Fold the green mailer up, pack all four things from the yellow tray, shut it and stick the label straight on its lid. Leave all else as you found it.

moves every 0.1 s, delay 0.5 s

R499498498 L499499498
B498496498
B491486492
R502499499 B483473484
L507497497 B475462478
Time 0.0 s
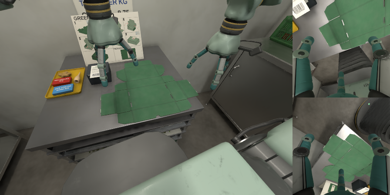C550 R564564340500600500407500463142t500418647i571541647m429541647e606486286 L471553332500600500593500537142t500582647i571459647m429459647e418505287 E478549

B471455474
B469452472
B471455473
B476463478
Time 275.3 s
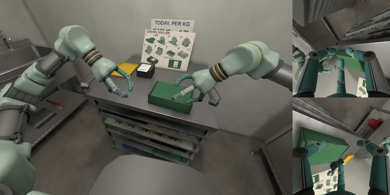C542 R539573340443578525425438524090t500447646i546527646m453526646e623545280 L479567334561577479428564525030t500523647i520488646m480489646e393559314 E511541

hold
hold
L502499499501501499500
L504499499502503498500
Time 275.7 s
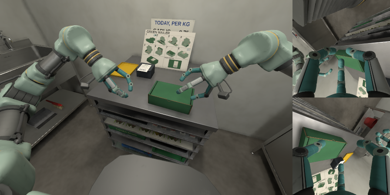C542 R542566339440577523428436527090t500447646i546527646m453526646e624542278 L479567334561577479428564525030t500523647i520488646m480489646e393559314 E511541

L508499499504506496500e504500503
L512498500506508494500e505498504
Re499497501 L515497500508510492500e504497504
L519497500510512490500e505496504
L523496500512515487500e505496504
L526496500514516485500e507498505
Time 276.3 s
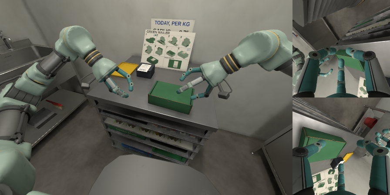C542 R542566339440577523428436527090t500447646i546527646m453526646e624542278 L480567334562576479429565527030t500523647i520488646m480489646e393559314 E511541

L529494501516517483500e507498505
L532494501518517481500e507497505
L535493502519517479500e508494506
L537491503521516478500e508494506
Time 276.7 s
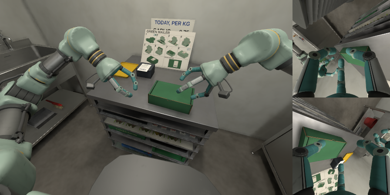C542 R542566339440577523428436527090t500447646i546527646m453526646e624541278 L485566334566572478439568541030t500523647i520488646m480489646e394558315 E511541

L537489505523514476500e509496506
L538488507524512475500e509496506
L537488510526510475500e509495506
L537489513527506475500e509494506
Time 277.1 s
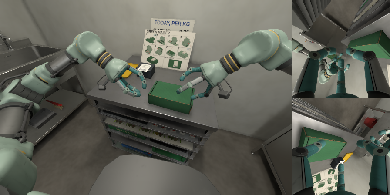C542 R542566339440577523428436527090t500447646i546527646m453526646e624541278 L495564335574563477462568563030t500523647i520488646m480489646e396557316 E511541

L535489519528503476500e510492507
L532490524530499477500e509493506
Re499501501 L528492529531495479500e510493506
Re499499501 L525494534532490482500e509493505
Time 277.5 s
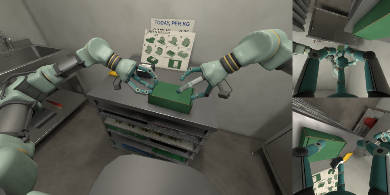C542 R542566339440577523428436527090t500447646i546527646m453526646e624541278 L507561337585548477491556582030t500523647i520488646m480489646e398555318 E511541

Re499499501 L520498539533486486500e510493505
Re499499501 L514502544533483490500e510492505
Re499500501 L508507547534481494500e509492505
L502511550534478499500e510492505
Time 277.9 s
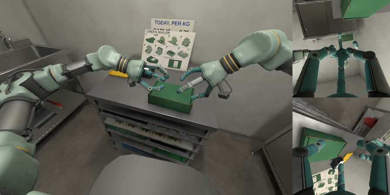C542 R542566339440577523428436527090t500447646i546527646m453526646e624541278 L519558343594530486506528596030t500523647i520488646m480489646e401552320 E511541

L495516552534476504500e509492505
L488519553533475509500e509491504
L481521552531474513500e509492504
L475524550530474517500e509493504
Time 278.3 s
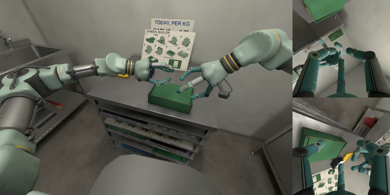C542 R542566339440577523428436527090t500447646i546527646m453526646e624540277 L525557357599516507494493600030t500523647i520488646m480489646e404549321 E511541

L469525547528475521500e507493503
L465525544526476524500e508491503
L462525539524477526500e508492503
L460523535522478528500e508492503
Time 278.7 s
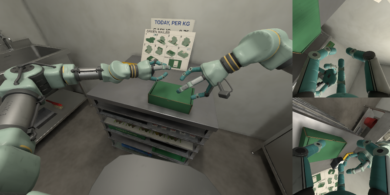C542 R542566339440577523428436527090t500447646i546527646m453526646e624540277 L524562374592511537471457586030t500523647i520488646m480489646e406546323 E511541

L460520530519480528500e508493503
L460518525516482528500e506493502
L461515521514484526500
L464513517512486524500
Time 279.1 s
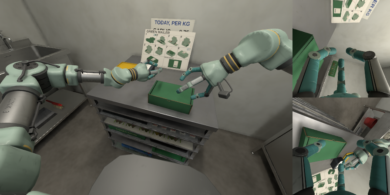C542 R542566339440577523428436527090t500447646i546527646m453526646e624540277 L514570391576514564464427558030t500523647i520488646m480489646e408544323 E511541

L468511513510488522500
L473508510508490519500
L478505507506492516500e505498502
L483504505504494512500
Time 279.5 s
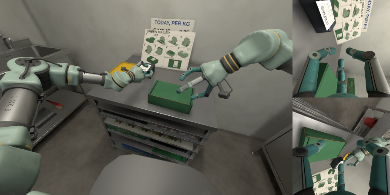C542 R542566339440577523428436527090t500447646i546527646m453526646e624540277 L501578401555519582480408534030t500523647i520488646m480489646e409541324 E511541

L488501503502496508500
hold
L497499500
hold
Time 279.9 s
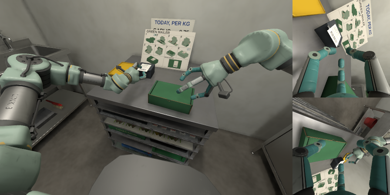C542 R542566339440577523428436527090t500447646i546527646m453526646e624540277 L490582406539520590499403522030t500523647i520488646m480489646e410539324 E511541

hold
R514500512t500503500i497498500m504499500 L503509507501499500500
R529501526500501500500t500505500i495497500m505498500 L505519515
R541503537t500505500m505498500 L508526523
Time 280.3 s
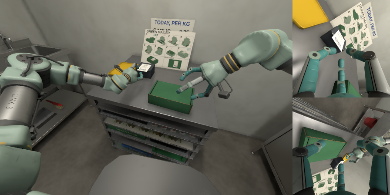C542 R542566339440577523428436527090t500447646i546527646m453526646e624540277 L486583407533521592507402520030t500523647i520488646m480489646e411538324 E511541

R545503541t500505500i496497500m505497500 L509526528
R546503542500501500500t500505500i496497500m504497500 L511518530
R546502541t500505500i496497500m504497500 L511510531
R546502541501502499500t500505500i496498500m504498500 L510503530
R544502539501502499500t500505500i496498500m504498500 L509500527
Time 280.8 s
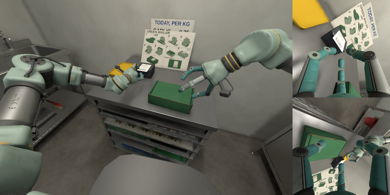C542 R545566343440577523428436527085t500449646i544525646m456525646e625540278 L487585410532521592507402520030t500523647i520488646m480489646e413540325 E511541

R532501528t500505500i496498500m504498500 L506499518
Rt500505500i496498500m504498500 L503499509
Rt500505500i496498500m504498500
Rt500505500i496498500m504498500
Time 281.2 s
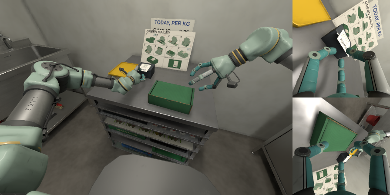C542 R560567356440576523429436528073t500456646i539522646m461522646e622541280 L490592419532521592507402519030t500523647i520488646m480489646e420547328 E511541

Rt500505500i496498500m504498500
Rt500505500i496498500m504498500
Rt500505500i496498500m504498500
Rt500505500i496498500m504498500
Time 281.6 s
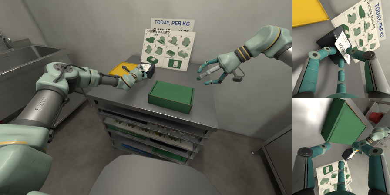C542 R571569366441577524429436529063t500462646i535520646m465520646e618540284 L492593426532521592507402520030t500523647i520488646m480489646e426548330 E511541

Rt500505500i496498500m504498500
Rt500504500i496498500m504498500
Rt500504500i496498500m504498500
Rt500504500i496497500m504498500
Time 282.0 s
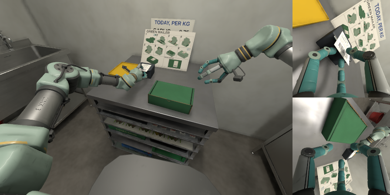C542 R572568367441577525429436529052t500468646i530517646m470518646e618539284 L492593427532521592507402519030t500523647i520488646m480489646e426548330 E511541

Rt500504500i496497500m504497500
Rt500504500i496497500m504497500
Rt500504500i496498500m504497500
Rt500504500i496498500m504498500
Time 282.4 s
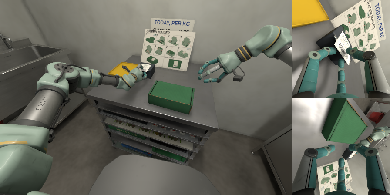C542 R572568367441577525429436529041t500474646i526515646m474515646e618539284 L492593427532521592507402519030t500523647i520488646m480489646e426548330 E511541

Rt500504500i496498500m504498500
Rt500504500i496498500m504498500
Rt500504500i496498500m504498500
Rt500504500i496498500m504498500
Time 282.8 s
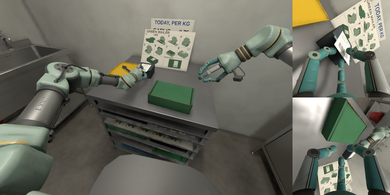C542 R572568367441577525429436529031t500479646i521512646m479512646e618539284 L492593427532521592507402519030t500523647i520488646m480489646e426548330 E511541

Rt500504500i496497500m504498500
Rt500504500i496497500m504497500
Rt500504500i496497500m504497500
Rt500504500i495498500m504497500
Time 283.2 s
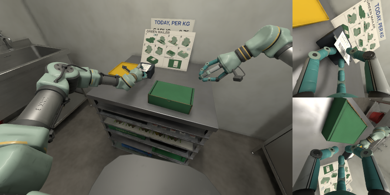C542 R572568367441577525429436529021t500484646i517510647m483510646e618539284 L492593427532521592507402519030t500523647i520488646m480489646e426548330 E511541

Rt500504500i495498500m504498500
Rt500505500i495497500m505498500 Lt500499500
Ri495497500m505497500 Lt500495500i496502500m504502500
Rt500501499i497498499m503498499 L500498499t500495500
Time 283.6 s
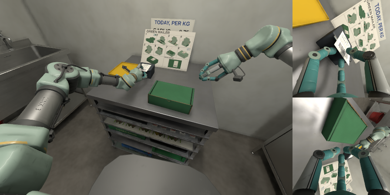C542 R572568367441577525429436529011t500489646i512507647m488507647e618539284 L492593427532521592507402519030t500523647i520488646m480489646e426548330 E511541

Rt500505497i493496496m506496496 Lt500495500i496502500m504502500
Rt500506497i493496496m506496496 Lt500495500i496503500m504502500
Rt500506498 Lt500495500i496503500m504502500
Lt500495500i496503500m504502500
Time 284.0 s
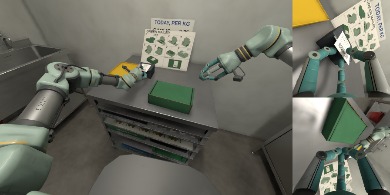C542 R572568367441577525429436529001t500493647i508505647m492505647e618539284 L492593427532521592507402519030t500523647i520488646m480489646e426548330 E511541

Lt500495500i496502500m504503500
Lt500495500i496502500m504503500
Lt500500499i495502500m504503500
Lt500501499i495503500m504502500
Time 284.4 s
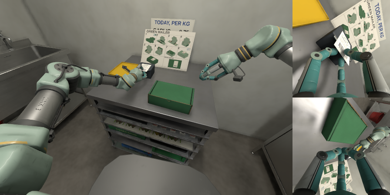C542 R572568367441577525429436529000t500493647i506504647m493504647e618539284 L492593427532521592507402519019t500517647i516491647m484491646e426548330 E511541

Rm505497497 Li495503500m505502500
Li495503500m505502500
Rt500504497 Lt500498500i498501499m502501499
Ri494496496 Lt500490495i488507492m511507492
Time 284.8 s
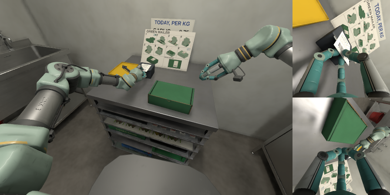C542 R572568367441577525429436529000t500494647i506504648m493504647e618539284 L492592427532520592507402519009t500512647i511494647m489494647e426548330 E511541

Lt500479488i476513479m524513480
Ri495497497 Lt500471479i466519465m533518466
L499498498t500471479i466518465m534518466
Rt500504498
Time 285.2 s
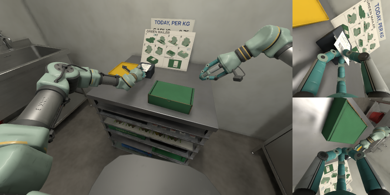C542 R572568367441577525429436529000t500494647i506505648m493505647e618539284 L492593427532521592507402519003t500513647i507497648m493496647e426548330 E511541

L499498497
L499498497
hold
L500497497
hold
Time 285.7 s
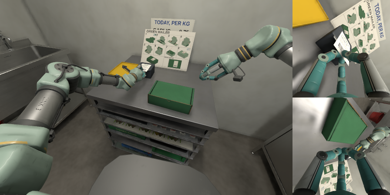C542 R572568367441577525429436529000t500493647i506504647m493504647e618539284 L492592427532520592507402519000t500509645i505499645m495499645e426548330 E511541

hold
hold
L500497497
Ri495498497 L498495493
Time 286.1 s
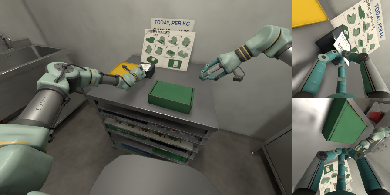C542 R572568367441577525429436529000t500493647i506504647m493504647e618539284 L492592427532520592507402519000t500509645i505498645m495498645e426548330 E511541

L495493485
L492490478
L490486473e483486494
L489480469
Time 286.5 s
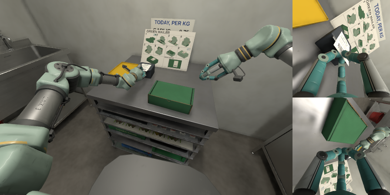C542 R572568367441577525429436529000t500493647i506504647m493504647e618539284 L493592427532520592507402519000t500509645i505498645m495498645e426548330 E511541

Rt500503498 L487475462
L485469457
L484466453
Rm505498497 L486471461
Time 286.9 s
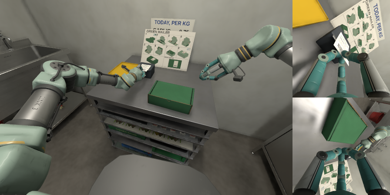C542 R572568367441577525429436529000t500493647i506505647m493504647e618539284 L491590424532521592507402519000t500509645i504498645m495498645e423546329 E511541

L491481475
hold
L499497496
hold
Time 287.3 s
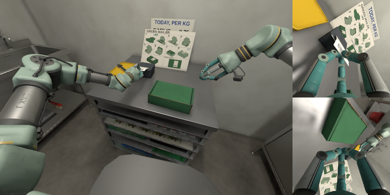C542 R572568367441577525429436529000t500493646i506505647m493504647e618539284 L488584413532521592507402519000t500509645i504498645m495498645e415539326 E511541

hold
R490503503 L515499486
R483507507 L530500473500501500500
R483508507 L543501463499501500500e530498513
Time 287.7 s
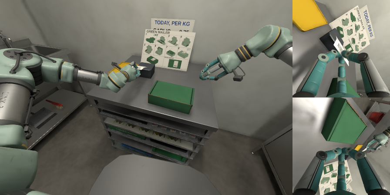C542 R572568367441577525429436529000t500493646i506505647m493504647e618539284 L484577404532521592507402519000t500509645i504498645m495498645e408534322 E511541

R490505504 L546502460499501500500
L548501458499501500500
L548502457499502501500
L548501457498502501500
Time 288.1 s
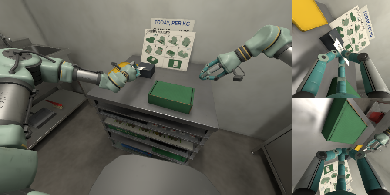C542 R571568367441577525429436529000t500493646i506505647m493504647e618539284 L485576403532521592507402519000t500509645i504498645m495498645e408534322 E511541

L547501458e546502512
L547501458e550502511
L547502458499501500500
L548501458499502500500
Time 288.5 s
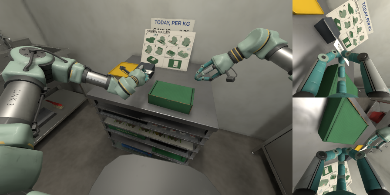C542 R567571369441577525429436529000t500493646i506505647m493504647e615541287 L499578391533521592507402520000t500509645i504498645m495498645e417534326 E511541

R499498499 L548502458
L547502458499502500500
L544501460
L532501470499501500500
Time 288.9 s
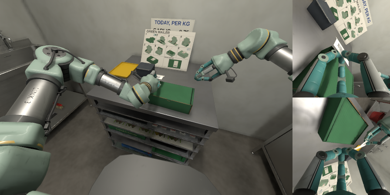C542 R567571369441577525429436529000t500493646i506505647m493504647e615541287 L514578378534523591509403522000t500509645i504498645m495498645e431535330 E511541

Rm505497497
hold
hold
hold
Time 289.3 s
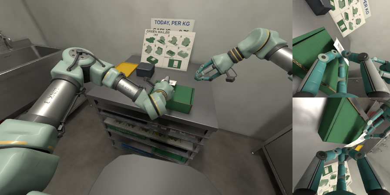C542 R567571369441577525429436529000t500493646i506505647m493504647e615541287 L530579365536524590509403523000t500509645i504498645m495498645e448537332 E511541

hold
hold
R489505503 L498505498496500502500e501496499
R478510507 L497512497493499503500
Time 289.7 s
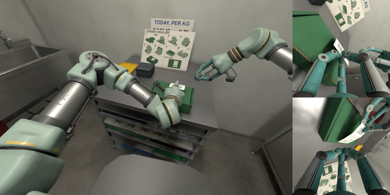C542 R567571369441577525429436529000t500493646i506505647m493504646e615541287 L538580357537525590509403523000t500509645i504498645m495498645e457540332 E511541

R468515511 L496516496493499503500
R465516512 L496516496494499502500
R465518512 L497515495496500502500
R466520511 L497513495497500501500
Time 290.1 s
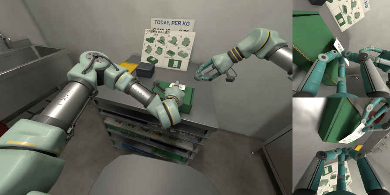C542 R567571369441577525429436529000t500493646i506505647m493504646e615541287 L538580357537525589509403523000t500509645i504498645m495498645e457540332 E511541

R467522511 L498509495498500501500
R470522510
R478521507 L499501498
R487517504
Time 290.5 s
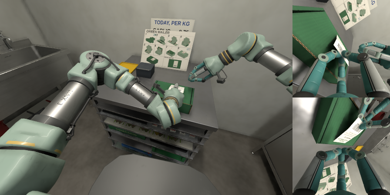C542 R559575373441577525429436529000t500493646i506505647m493504646e611543291 L538585357535532588512405530000t500509645i504498645m495498645e458540332 E511541

R494515500
R498513499
R499509498
hold
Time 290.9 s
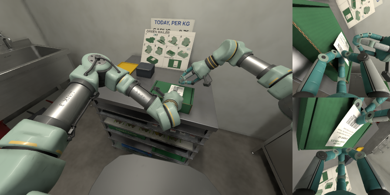C542 R549582377441577524429436529000t500493646i506505647m493504646e605547295 L537588356535535587513406533000t500509645i504498645m495498645e458541332 E511541

R497502494m505497498
R495501488
R493501484
R492501481
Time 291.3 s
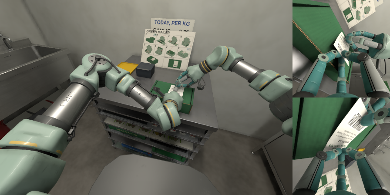C542 R546588378441577525429436529000t500493646i506505647m493504646e604550297 L537589355535535587513406533000t500509645i504498645m495498645e458542332 E511541

R491501480
R492501481
R493501486
R496501491499500500500t500512493i482490487m518489487
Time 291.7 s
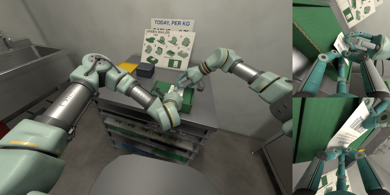C542 R546589377441577525429436529000t500494646i506505647m493505647e605551296 L537589356535535587513406533000t500509645i504498645m495498645e458542332 E511541

Rt500522484i470482472m530482472
R497501496t500527478i465479462m536479462
Rt500521484i471483472m530482472
Rt500515489i477487481m523486481
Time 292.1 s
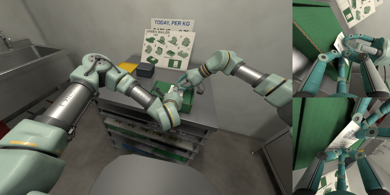C542 R543589372441577525429436529000t500495645i506506647m493505647e609552293 L537589356535535587513406533000t500509645i504498645m495498645e458542332 E511541

Rt500508494i484491488m516490488
Rt500501498i492496495m508495495 Lt500479486i473515476m527515477
Rt500497501i499499499m502499499 Lt500492496i490506494m510506494
Rt500497501 L499498499t500501500i501500500m499500500
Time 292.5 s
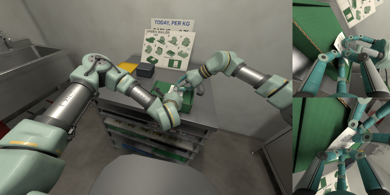C542 R543589370441577525429436529000t500497644i505506646m495505646e610552292 L537589355535536587513407533000t500509645i504498645m495498645e458542332 E511541

Rt500493502i502501501m500501501 Lt500502500i502499500m498499500
Lt500503499i503499499m498499499
Rt500494502m501500501 Lt500503499i504498499m498499499
Ri499499500m502499500 Lt500510500i512493500m492495500
